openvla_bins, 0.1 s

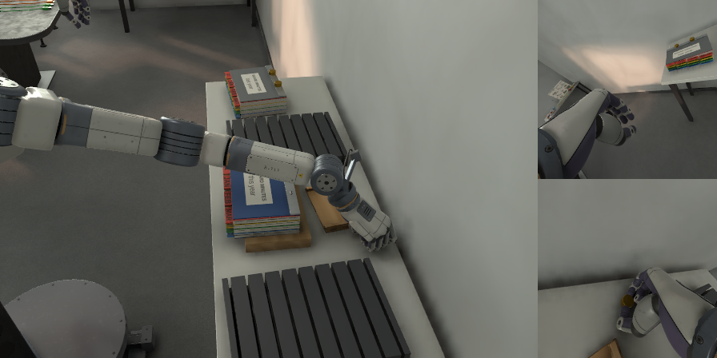R 244 145 1089, 13 67 73, 83 33 -45, 11, tips 17 27 106, 18 62 108, 6 44 74, -10 40 65, -21 39 59. L -547 -459 1346, 11 66 74, -67 60 -44, 10, tips 15 -35 124, 21 -59 126, 4 -60 125, -12 -60 121, -28 -62 109. Base. Camera 818, 0 -76 -65

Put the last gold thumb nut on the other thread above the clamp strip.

128 128 128 128 128 128 0 128 129 127 129 127 127 128 128 128 128 128 128 128 128 128 128 128 128 128 128 128 27 128 128 128 128 128 128 128 128 128 128 128 128 128 128 128 128 128 128
